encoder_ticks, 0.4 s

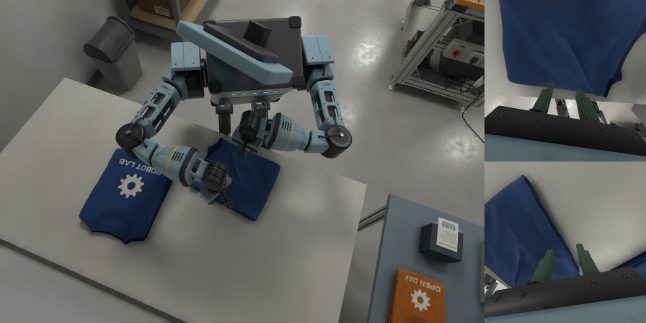R joints 120 38 -85 102 -90 96 23, 516 -177 122, 1 -2 -100, 65 -76 2, 42. L joints 116 6 -82 115 -89 98 74, 328 -44 118, -2 -1 -100, -58 -82 3, 42. Torso joints 365. Base. Camera 855 -159 1159, -42 8 -91, 11 99 4
3418,2484,1084,3209,1029,3139,2311,42,3373,2112,1120,3359,1037,3158,2892,42,365,0,0,2048

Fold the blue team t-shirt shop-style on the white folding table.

3415,2440,1091,3160,1028,3135,2131,42,3376,2151,1123,3379,1039,3167,2877,45,365,0,0,2048
